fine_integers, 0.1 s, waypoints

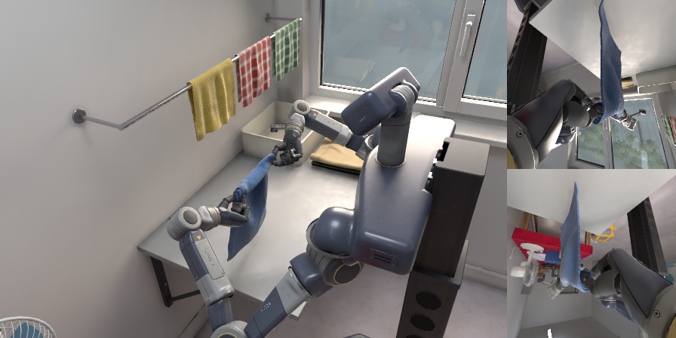R 424 -159 1084, 10 98 19, -43 22 -88, 0, tips 31 44 121, 16 54 125, 7 45 63, -10 43 56, -22 42 51. L 427 54 1083, 7 -98 19, 44 20 88, 0, tips 29 -44 122, 16 -55 125, 7 -45 63, -10 -43 56, -22 -42 51. Base. Camera -112 825 1808, 44 -70 -56, -87 -49 -7
42425,-15924,108357,-13304,3867,3006,0,3127,4435,12090,1635,5408,12470,676,4476,6257,-1040,4321,5574,-2190,4178,5101,42681,5365,108262,13383,3705,-3264,0,2898,-4415,12182,1620,-5493,12513,678,-4462,6279,-1001,-4306,5586,-2193,-4190,5054,0,0,0

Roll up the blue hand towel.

42297,-15983,107947,-13572,1712,1129,29,2052,6990,10675,2306,2220,10592,668,4452,6322,-1063,4355,5548,-2125,4105,5131,42620,5432,107848,13575,1534,-1398,0,2065,-7173,10665,2302,-2121,10528,673,-4444,6296,-1013,-4331,5576,-2132,-4119,5104,13,44,1
